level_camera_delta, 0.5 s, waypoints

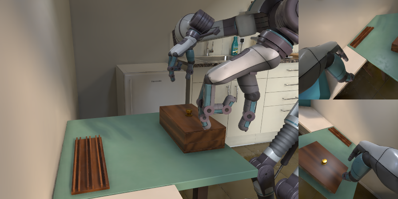R 131 192 1023, 0 100 0, -90 0 -44, 34, tips 21 20 153, 22 96 155, 8 54 93. L 162 192 493, -1 100 0, 99 1 -10, 36, tips 21 -19 153, 21 -97 155, 9 -55 92. Base. Camera 1196, 0 28 96, 100 1 0

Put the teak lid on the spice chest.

R493484529501500500501t500499500i500500500m500500500 L500500500500500500499t500500500i500500500m500500500 B500500500
